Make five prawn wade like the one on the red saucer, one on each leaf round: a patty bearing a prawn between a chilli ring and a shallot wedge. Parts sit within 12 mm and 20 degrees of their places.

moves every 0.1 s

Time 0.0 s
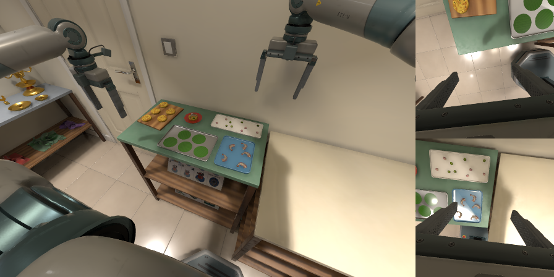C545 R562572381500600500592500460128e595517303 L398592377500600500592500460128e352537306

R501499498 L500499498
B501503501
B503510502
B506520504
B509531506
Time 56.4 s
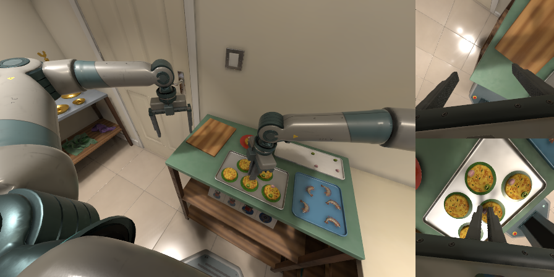C545 R544639331500600499510500401012e618547297 L461617372500600499598500520128e382544343

hold
hold
hold
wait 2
R500497498
R500488498
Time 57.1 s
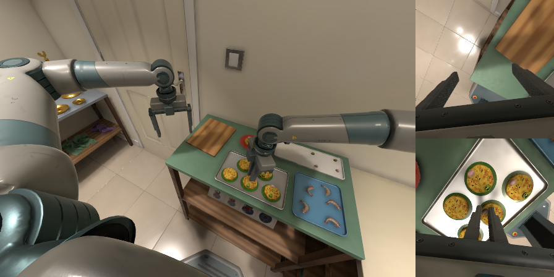C545 R544640331500600499510499401016e618548297 L461617372500600499598500520128e382544342

R503479499
R516478501
R534483502
R559490504500499500500e535493470
R580495506500498500503e545496459
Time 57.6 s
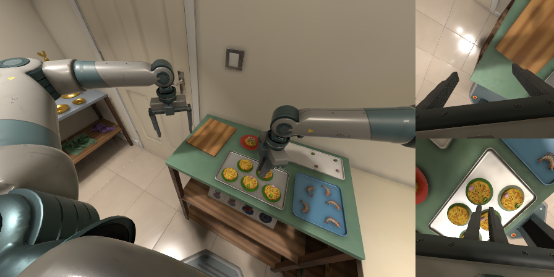C545 R552634332500600499510499401016e624544292 L462617372500600499598500520128e382544342

R594497508e549498452
R600499508500498500500
R601499508500498500500
R601500508500498499500
R602499508501498499500
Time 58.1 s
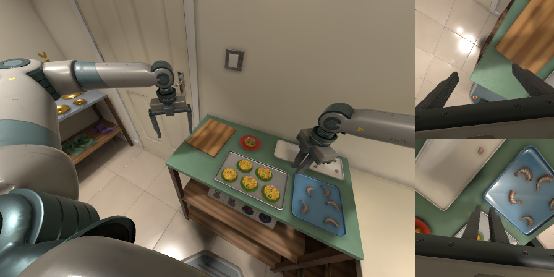C545 R594634336499600499514499401019e642545272 L461618372500600499598500520128e382544343

R602499508501498499500e523503464
R602499508501498499500
R599500508500498499500
R586509507500498499500
R568518505500498499500
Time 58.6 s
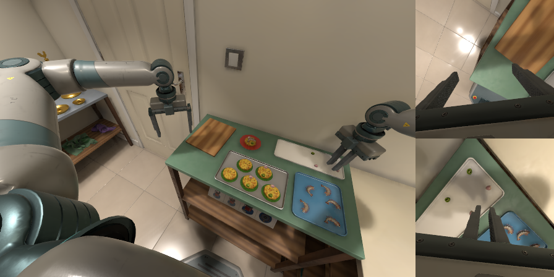C545 R630634340499600499516499401019e650546260 L461617373500600500598500520128e381544343

R543518503
hold
hold
hold
R500500499
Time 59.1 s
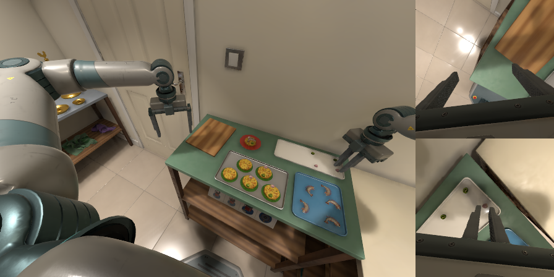C545 R641638341500600499517500401019e651550259 L461617372500600499598500520128e381544343

hold
R500505499
R499514499
R499518499
hold
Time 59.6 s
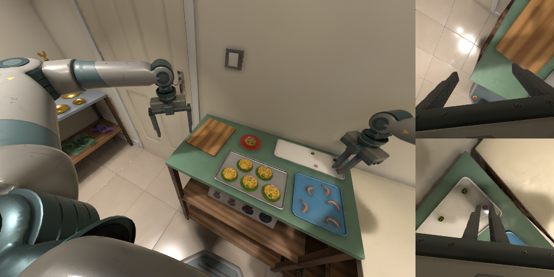C545 R640643341500600499517499401019e650552260 L461617372500600499598500520128e381544343

R500506499501500500494
R500501499
hold
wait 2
R500499499
R500493499
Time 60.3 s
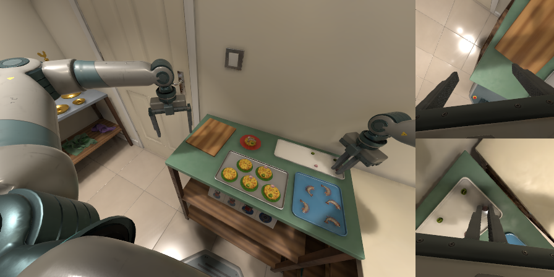C545 R640643341500600500517500401014e651552259 L461617372500600499598500520128e382544343

R500483499
R493474500500506500500
R480469502500515500500
R462473504500528500500e492482514
R446482506500540500500
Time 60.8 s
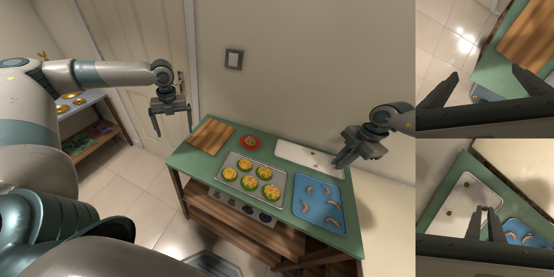C545 R636635342500600500504500400014e650548260 L461617372500600500598500520128e381544343

R435491508500549500500
R430497508500554500500
R428499509500556500500
R427499508500557501500e476494535
R426499508500558501500
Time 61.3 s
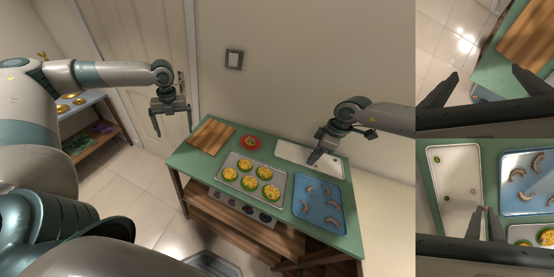C545 R606633346501600500431500427014e643544271 L461617372500600499598500520128e382544343

R425499508500558501500
R425499509500559500500
R424499509501559500500
R424499509501560500500e459496541
R423499509501561500500e455495541
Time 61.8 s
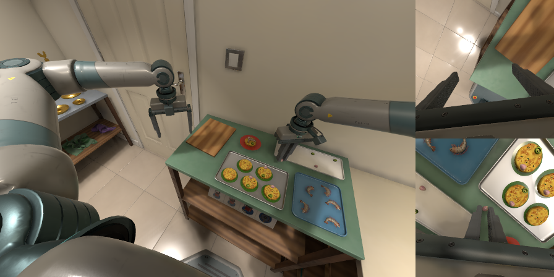C545 R576634350501600500400501500014e630542286 L461618372500600499598500520128e382544342

R422499509500561501500e451496541
R422499509500561501500e449497539
R430503508500555500500e451498534
R441508506501547500500e456504529
R460509503501533500500e468504520
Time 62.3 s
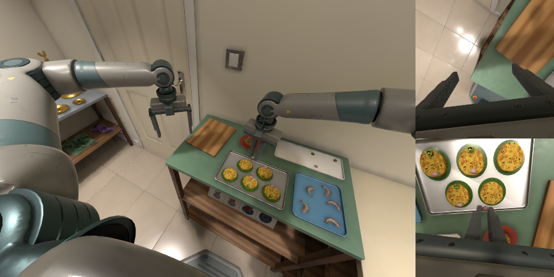C545 R548635353500600500427501568014e611540300 L462618372500600499598500520128e382544342

R478506501e482505511
hold
hold
hold
hold
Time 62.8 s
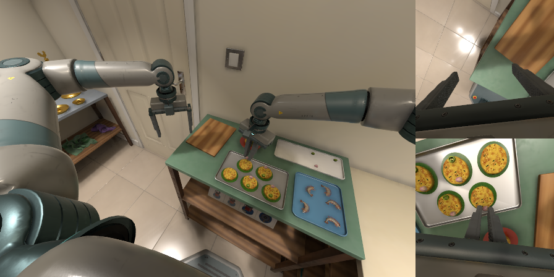C545 R544636353500600500435500576014e607541303 L462617372500600499598500520128e382544343

R500507499
R500514499
R500514498
R501509499500501500504
hold
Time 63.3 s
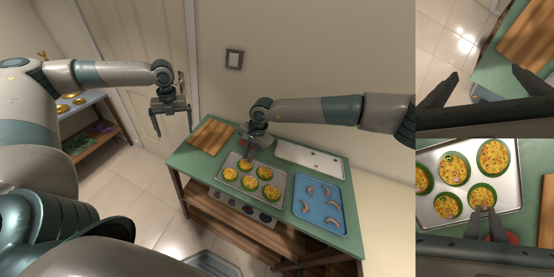C545 R544640353500600500435500576018e607543303 L462617372500600499598500520128e382544342

hold
R500499498
R500496498
R500488498
R502479499500498500500
R512478501500488501500
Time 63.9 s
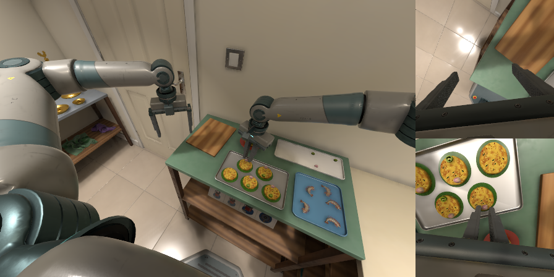C545 R544638353500600500435500576018e607542303 L462617372500600499598500520128e382544342

R524482502499475501500
R538490504498461501500
R549495505498450501500
R554498505497444501500
R556498505497441501500
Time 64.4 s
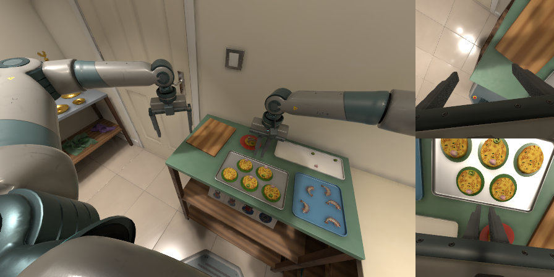C545 R558633356499600498406500535018e615542298 L462617372500600499598500520128e382544342

R557499505497440501500
R557499506497439500500e516507489
R558499506498438500500e516505488
R559499506498437499500
R560499506498436498500
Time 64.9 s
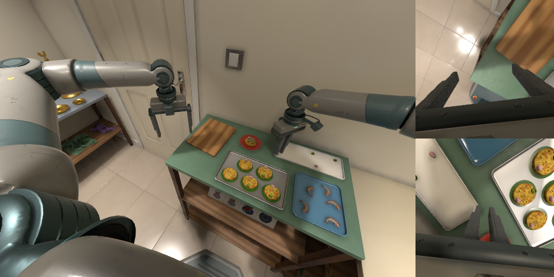C545 R578633358502600494408500461018e623545292 L461617372500600499598500520128e382544342

R561499507498436497500
R562499507498435497500
R562499507499435497500
R562499506499435497500
R561499506500436497500e518502483
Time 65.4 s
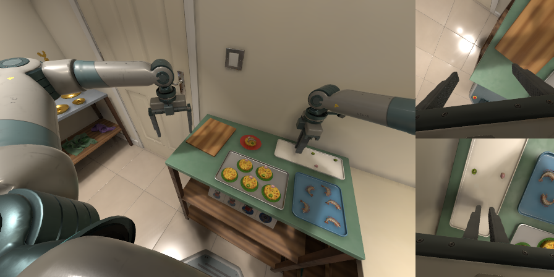C545 R605633362510599498481500402018e630546286 L461617372500600499598500520128e382544342

R559500506500438497500
R552509505501444497500
R544518504501453497500
R529518502501468498500
hold
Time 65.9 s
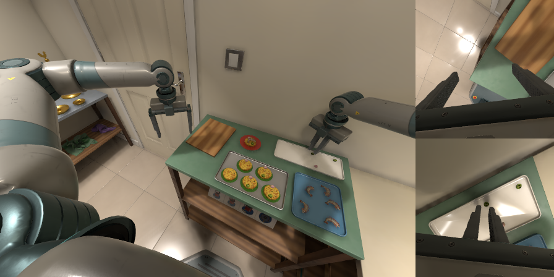C545 R624638365512599507550500414018e637550280 L461618372500600499598500520128e381544343

R506503500
hold
hold
hold
R500509499
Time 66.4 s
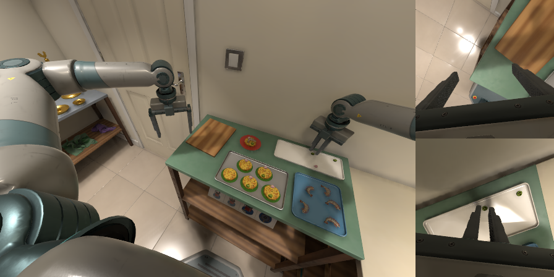C545 R626639365512599508555500417018e637551279 L461618372500600499598500520128e382544342

R500517499
R500517498
R500510498500500500494
hold
hold
hold
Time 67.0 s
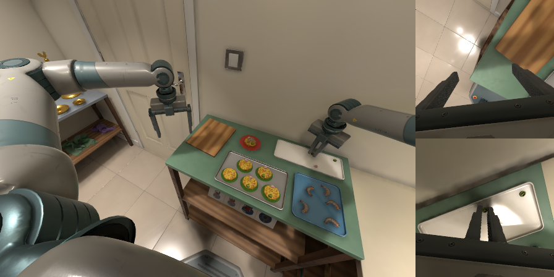C545 R626644365512599508555500417013e637554279 L461618372500600499598500520128e382544343

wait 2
R500498499
R500489499
R498479499500502500500
R488471496500512500500
R475470493500524500500
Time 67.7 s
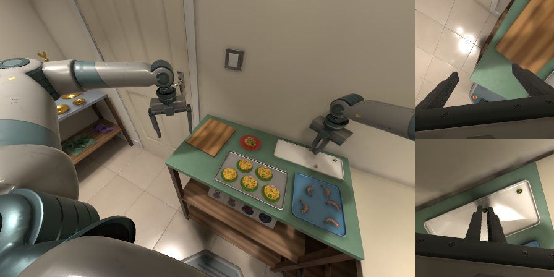C545 R625639365512599507553500415013e637551279 L461618372500600499598500520128e381544342

R460477489500538500500
R449487487500548500500e482487518
R442495485500555500500
R439498484500559500500
R436499483500562500500
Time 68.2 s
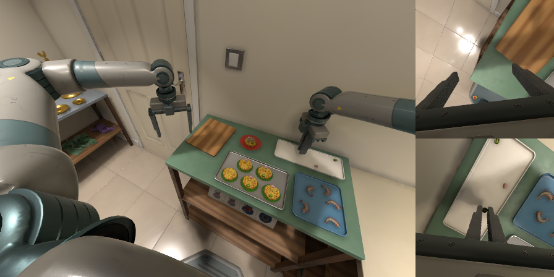C545 R603633359514599498484500401013e631545285 L461617372500600499598500520128e382544342

R435499482500564500500
R433499482500565500500
R432499482500566500500e475500521
R432499482500566500500e475494519
R432499482500566500500e476491518 Le503496501
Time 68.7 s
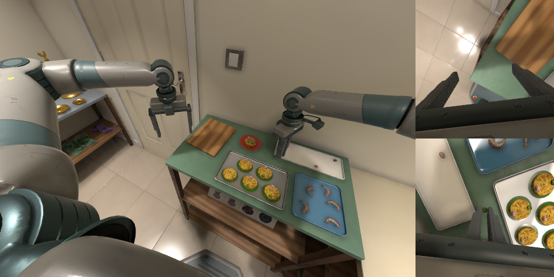C545 R576633353507599488413501451013e621544294 L461617372500600499598500520128e382544342

R434499482500565500500e478492515
R434499482500565501500e481495513
R436499482500564501500e482496512
R437499483500562501500e483496511
R441501484500558501500e482495511
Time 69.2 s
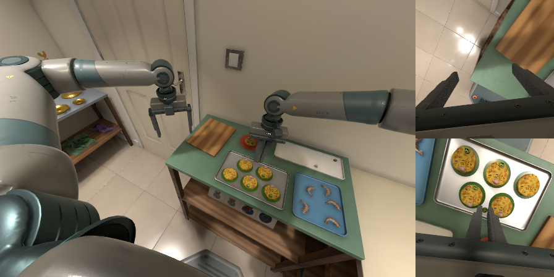C545 R550633346495599487406500535013e614541299 L461617372500600499598500520128e382543342

R448506486500551501500
R461508489500538501500
R477507493499523500500
R490503496
hold
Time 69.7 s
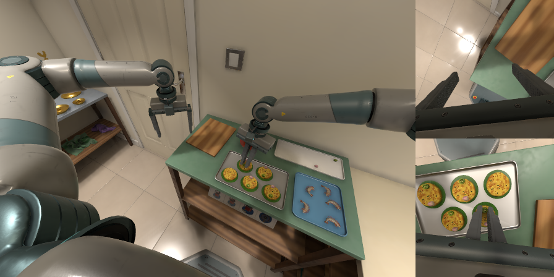C545 R538636343491599490428500570013e609540302 L462617372500600499598500520128e382543342

hold
hold
R501507499501500501500
R501514499
R501514499
R501509499500500500505
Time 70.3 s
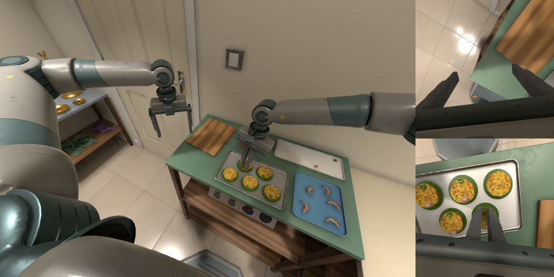C545 R538639343490599490429500570013e609542302 L462617372500600499598500520128e382543342

hold
hold
R500499498
hold
hold
R500497499
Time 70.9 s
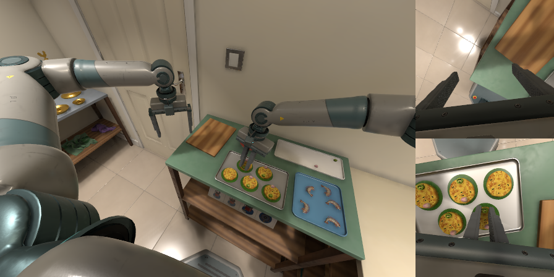C545 R538640343490599490429500570018e609543302 L462617372500600499598500520128e382543342

R500488499
R503479499
R514478499501499500500
R529483500501498499500
R551490501502497498500
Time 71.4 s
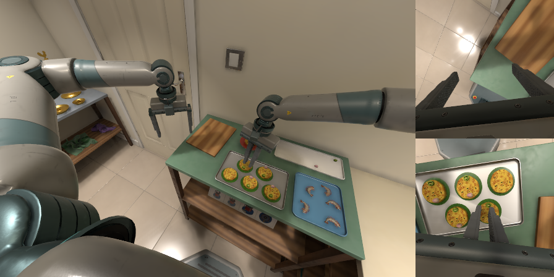C545 R543634343491599490428500570018e612539300 L462617372500600499598500520128e382543342

R569495502502496498503
R581498502503495498500
R586499502503495497500
R587499501503495497500e539499465
R587499502503495497500
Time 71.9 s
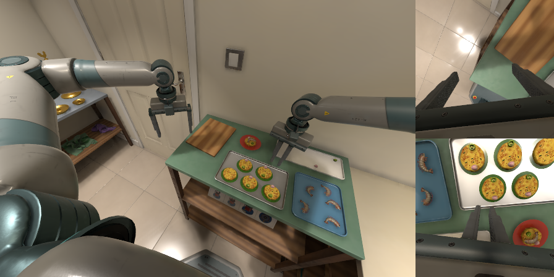C545 R575633345494600494424500565021e628538287 L461617372500600499598500520128e382543342

R587499502504494497500
R587500502504494497500
R588500502504494497500
R586502502503495497500
R575510501503496497500
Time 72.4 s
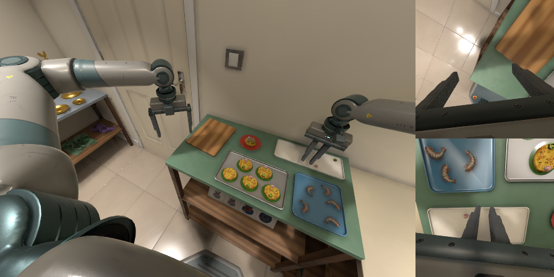C545 R606633347497600498419499559021e641540273 L461617372500600499598500520128e382543342

R559518500502497497500e511513487
R537518500e505510494
hold
R506504500501499499500
R501500499
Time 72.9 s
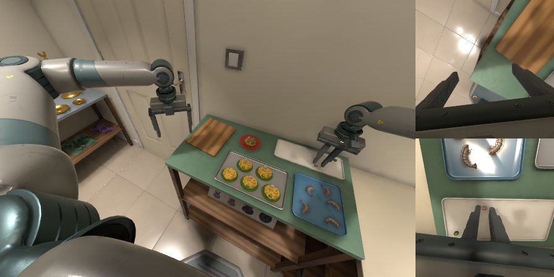C545 R621639347500600500417500556021e644543270 L461617372500600499598500520128e382543342

hold
hold
R500509499
R500517499
R500517499
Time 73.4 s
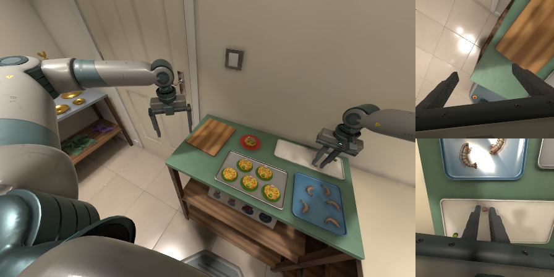C545 R621641347500600500417500556021e644544270 L461617372500600499598500520128e382543343

R500510499500500500493
hold
hold
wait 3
R500498499
R500489499
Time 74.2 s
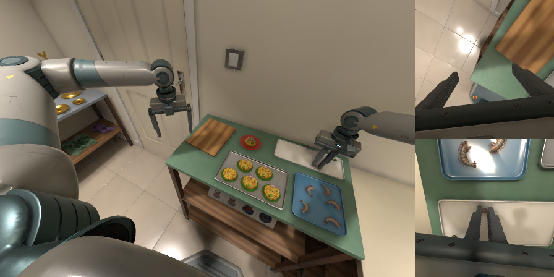C545 R621643347500600500417500556014e644546270 L461617372500600499598500520128e382543342

R498479499500498500500
R487470498500488500500
R471470497500475500500
R449477496500456500500
R431487495500441500500e484493521
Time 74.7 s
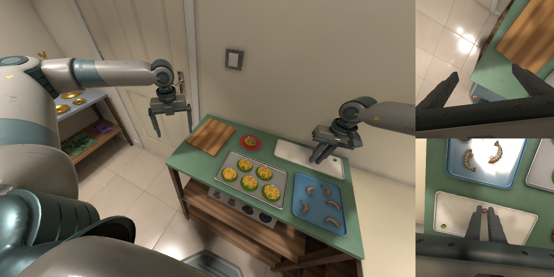C545 R611634347500600500404500529014e643541271 L461617372500600500598500520128e382543343

R420495494500431500500e479495527
R415498493500426500500
R414499493499424501500
R413499493499424501500
R413499493499424501500e462503539
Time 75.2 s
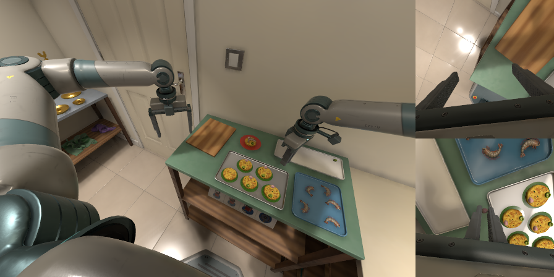C545 R581633345501600500419500441014e633540283 L461618372500600499598500520128e382543342

R413499493500424501500e459503539
R413499493500424501500e455503539
R413499492500424501500e449505540
R414499493500424501500e445506539
R416500493500425501500
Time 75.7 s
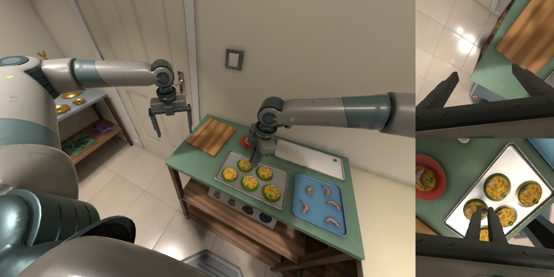C545 R546633342501600500511500401014e615541298 L461617372500600499598500520128e382543342

R427505494500435501500
R442508494500448501500
R464508496500467500500
hold
R494501498
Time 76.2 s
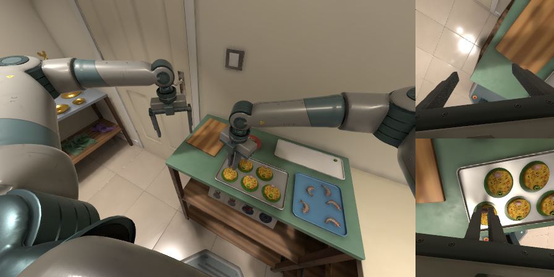C545 R525636341501600500571499429014e599544307 L462617372500600499598500520128e382543342

hold
hold
hold
hold
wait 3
R501507499
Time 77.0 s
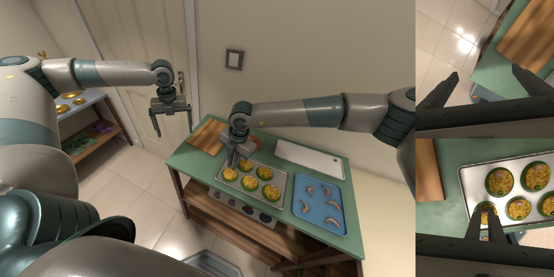C545 R524636341501600500571499430014e599544307 L462617372500600499598500520128e382543342

R501514499
R501515498
R501509498500500501504
hold
hold
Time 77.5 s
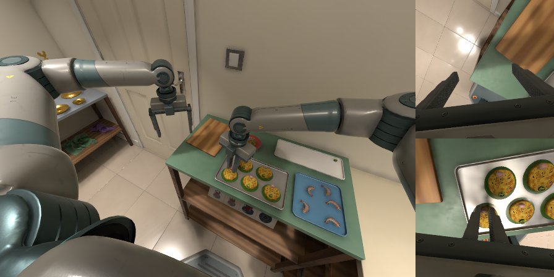C545 R525640340500600500571500430018e599547307 L462617372500600499598500520128e382543342

hold
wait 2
R500497499
R500488499
R503479499
R516478500501499499500
